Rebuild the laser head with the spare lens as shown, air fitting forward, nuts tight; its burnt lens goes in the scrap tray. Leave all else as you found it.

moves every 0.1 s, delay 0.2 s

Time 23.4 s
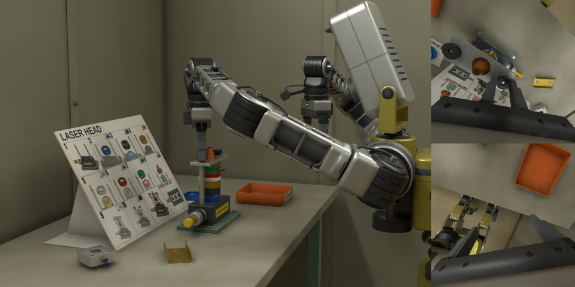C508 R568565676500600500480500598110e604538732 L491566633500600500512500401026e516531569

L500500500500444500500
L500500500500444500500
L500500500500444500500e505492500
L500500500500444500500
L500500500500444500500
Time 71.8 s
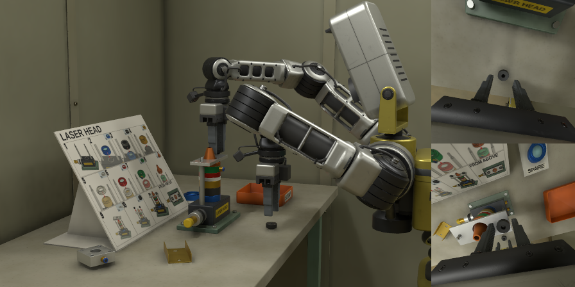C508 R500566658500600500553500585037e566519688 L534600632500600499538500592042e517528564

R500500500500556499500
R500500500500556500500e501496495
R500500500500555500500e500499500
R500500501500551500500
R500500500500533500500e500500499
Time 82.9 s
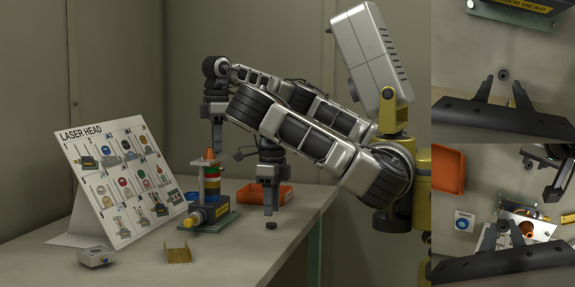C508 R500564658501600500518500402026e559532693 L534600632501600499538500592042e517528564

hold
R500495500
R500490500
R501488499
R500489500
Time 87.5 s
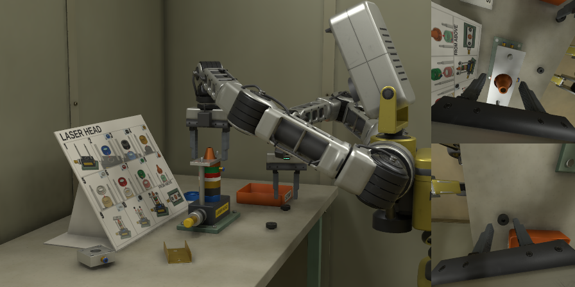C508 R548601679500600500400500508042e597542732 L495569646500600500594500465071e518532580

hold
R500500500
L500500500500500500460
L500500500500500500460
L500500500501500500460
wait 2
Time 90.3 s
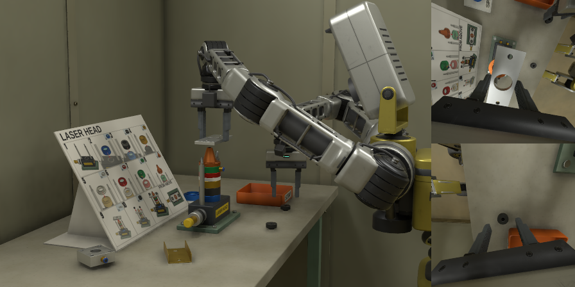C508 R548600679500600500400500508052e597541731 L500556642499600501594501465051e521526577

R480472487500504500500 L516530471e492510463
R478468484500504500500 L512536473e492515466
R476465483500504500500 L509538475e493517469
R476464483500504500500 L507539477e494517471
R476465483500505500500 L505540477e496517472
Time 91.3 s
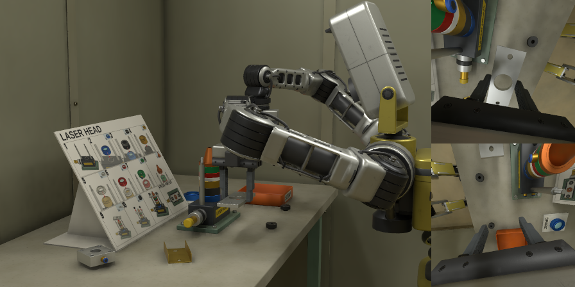C508 R524567662500600500403500523066e576523708 L512592612500600500594500465051e514542539

R464482479500505501500 L502526483
R463488479500505501500 L501520490e502507490
R463496479500504501500 L500514495
R466503480500504501500 L500511498
R475512486 L501508500
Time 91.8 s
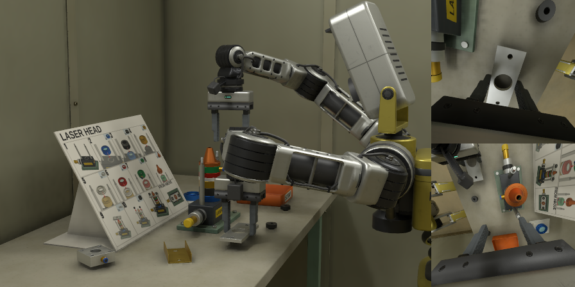C508 R507557653500600500405500531066e565522691 L513606603500600500594500465051e515548531

R484518492500502501500 L500505500
R492521497 L500502501
R497521499
R500520501
R500517501500500500500e500502506
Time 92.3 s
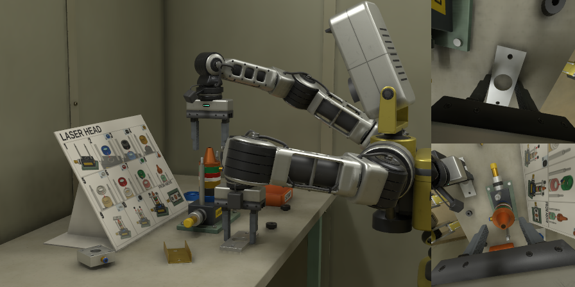C508 R495564646500600500406500535066e557527679 L513610603500600500594500465051e515549531

R500511500
R500505500
R500503500
hold
hold
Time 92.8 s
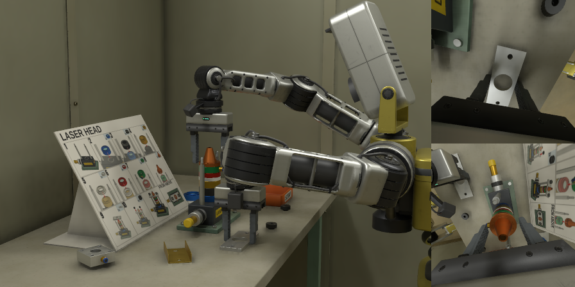C508 R495571646500600500406500535066e557528682 L513610603500600500594500465051e514549531

hold
R500499500500500500460 L500500500500500500518
R500499500500500499460
R500500500500500499460
R500500500500500500490 L500499500
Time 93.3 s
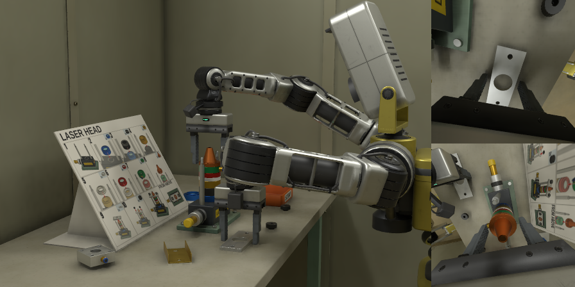C508 R495571646500600500406500535055e557528682 L513610603500600501594500465069e514549531

R500500500500500500490 L500495500
R500499500500500500490 L500491500
R500496500 L500486500
R500493500 L500482500
R500491500 L500484500
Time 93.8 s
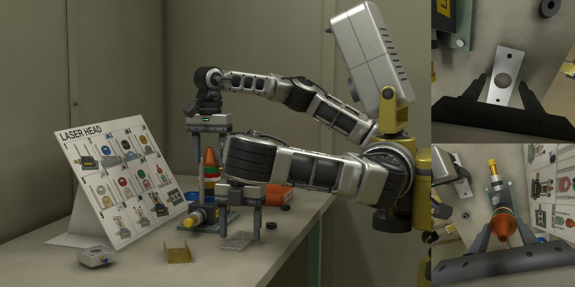C508 R495571646500600500406500535055e556528682 L513606603500600500594500465069e515548531

R501492500 L500489500
R501495500 L500494500
L500498500
hold
hold
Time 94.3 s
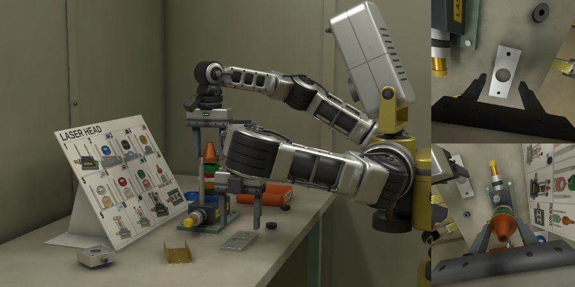C508 R495568646500600500406500535055e557527681 L513601603500600500594500465069e515546531

R505499497
R512499495
R523499492
R531499490
R536500490
R536503494
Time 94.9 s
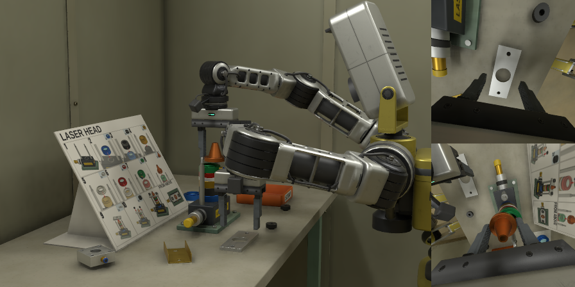C508 R501568644500600500406500535055e559526684 L513601603500600500594500465069e515546531

R533509505
R528514518e518499530 L500499501
R522519531e519504534 L500495505499497500500
R516522539e519510536 L500490511499492500500
R510523543e519513534 L501482520500485500500
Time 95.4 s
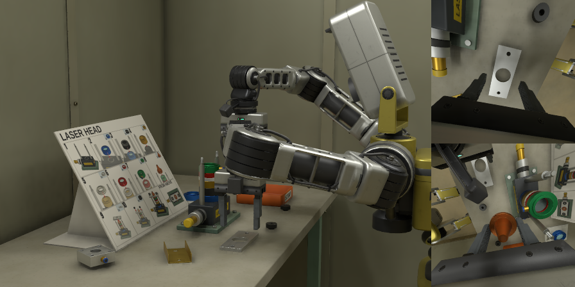C508 R518572644500600500406500535055e568522697 L513601603500600500594500465069e515546531

R507521544 L502474527500479500500
R504519545 L502470531500476500500e500475531
R501518546 L502469534500475500500
R500516547 L502468534500474500500
R500514548 L501469534500474500500
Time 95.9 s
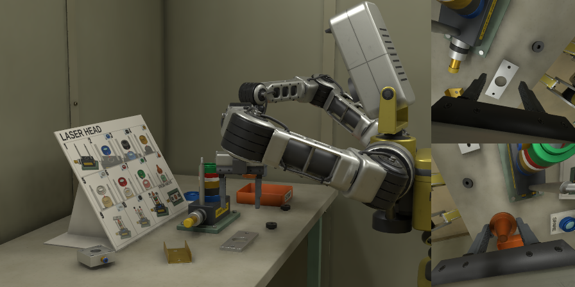C508 R524584667500600500406500535055e578529715 L514590614500600500600500495069e514538542

R499511549 L501469534500475501500
R499508549e518511515 L500470533500476501500
R501507549e518509513 L495475529501480500500
R501505550e518509512 L487482524501485500500
R502504550e516511511 L478491518500492500500
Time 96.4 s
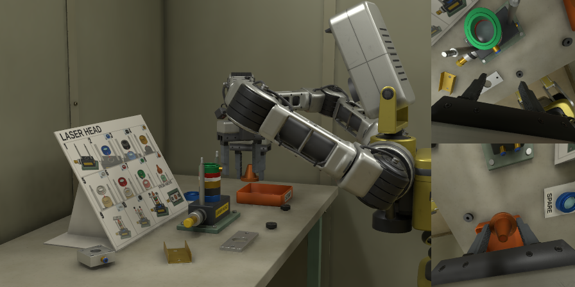C508 R524591693500600499406501535055e588538726 L515573633500600499591500541069e518527562

R504504549e515509509 L472497514500497500500
R505504549e514509508 L470501511
R505505549e511507506 L471502510
R504508548 L476506509
R504512547 L483511506
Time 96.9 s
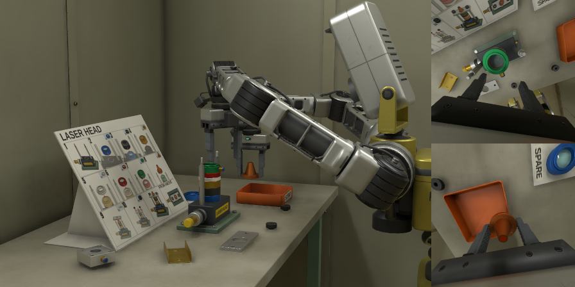C508 R526594723500600499406501535055e598544732 L501568643501600500584500554069e519528576

R503516544 L492514503
R501518540 L497514501
R500519529 L499511500
R500518518 L500506499
R500514508 L501503499
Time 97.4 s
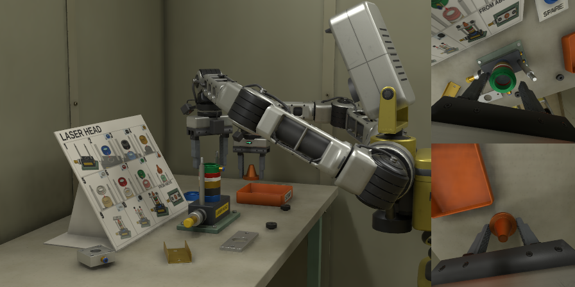C508 R528601745500600499406501535055e599548734 L495574646500600500584500554069e518531578

R500511502
R500508499 L500500500
R500505499
R499502500
hold
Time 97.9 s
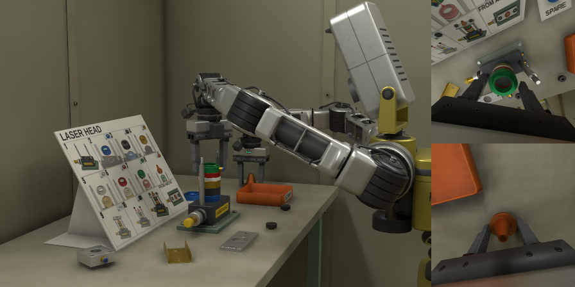C508 R528609750500600500406500535055e598552734 L495576646500600500584500554069e518532578

hold
hold
R500500499500500500513 L500500500500500500460
L500500500500500501460
L500500500500500501460
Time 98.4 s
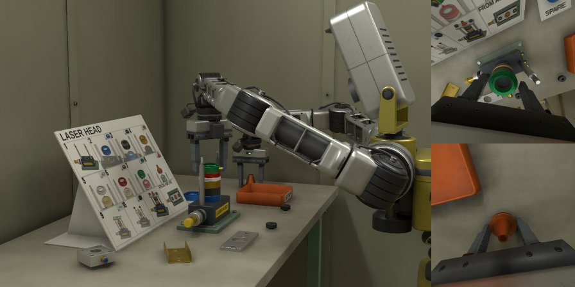C508 R528610750500600500406500535055e598552734 L495576646500600500584500554064e518532578

R501499501 L500500500500500500490
R501496501 L500500500500500500490
R500492500 L500499500500500500490
R499485500 L500496500
R500480500 L500493500
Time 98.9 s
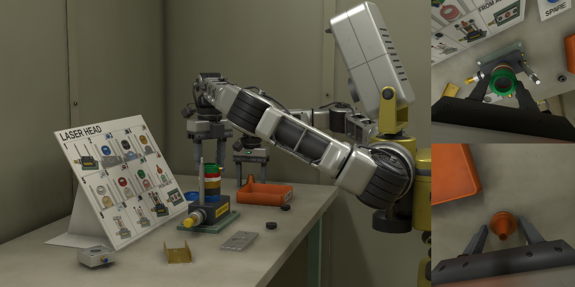C508 R528608750500600500406500535068e599551734 L495576646500600500584500554054e518532578

R500478500 L500492500
R500479500 L500492500e504494502
R500483499 L500495500
R500489500e499492498
R500495500
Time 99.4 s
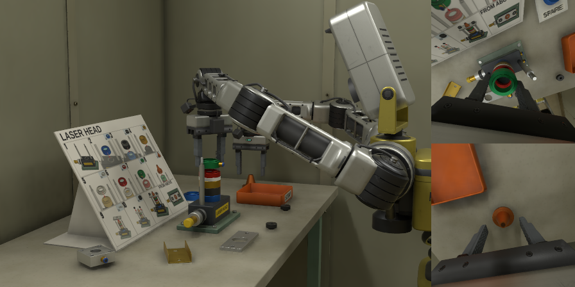C508 R528598750500600500406500535068e598548733 L495572646500600500584500554054e519530578

R500499500
hold
hold
R500498493 L506499498
R499495485 L513499495
R498492473 L522499491
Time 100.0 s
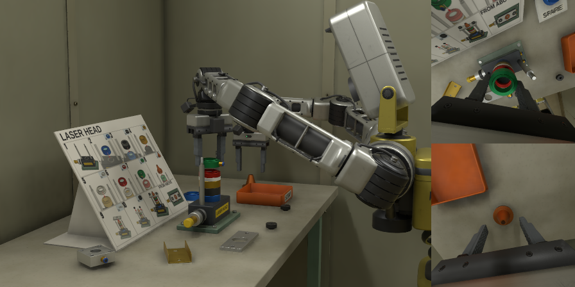C508 R528596750500600500406500535068e598546733 L495572646500600500584500554054e519530578

R497490463 L530500489
R497489457 L533501485
R496489454 L530502481e501493476
R495490453 L518506474e500496471
R495490453500499500500 L506509467e498502466
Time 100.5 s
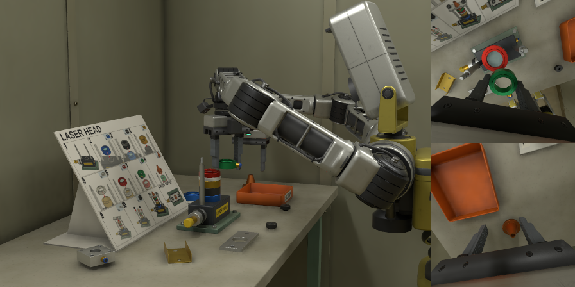C508 R527592734500600500406500535068e599544732 L508572640499600500584501554054e518527569

R495490453 L495513460e496508461
R496489453 L488515456e497511458
R496489454 L486516455500499499500e499513457
R496489454 L486516455e502514458
R497488453 L486516455e505515460
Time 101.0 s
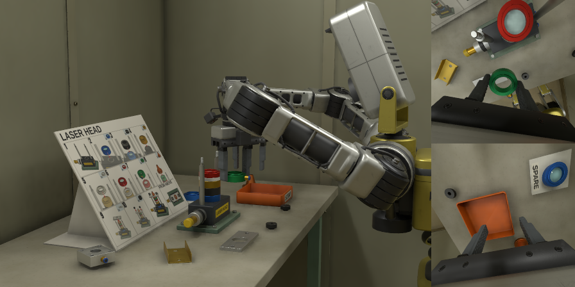C508 R524586709500600501406500535068e593539729 L510578622499600500584500554054e517529550

R498487454e484484483 L486516455e508516461
R498487454 L485515455499499501500
R498486454 L485515455
R498487454 L486516455
R498487454 L486516455
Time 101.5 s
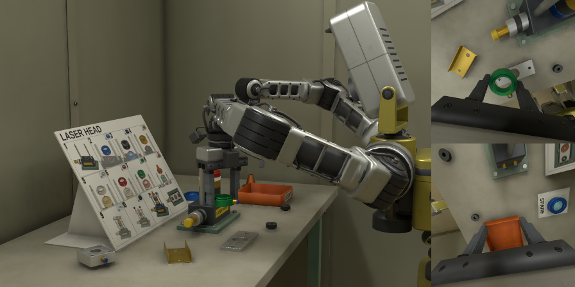C508 R522580683500600501406500535068e584531720 L502587597500600500583500555054e520537527

R497488454e483486473 L486516455
R496490454e482486471 L486516455e519515472
R493493454e480490469 L486516455500499500500
R490495455e480494467 L486515456
R485498461e480498468 L486516457
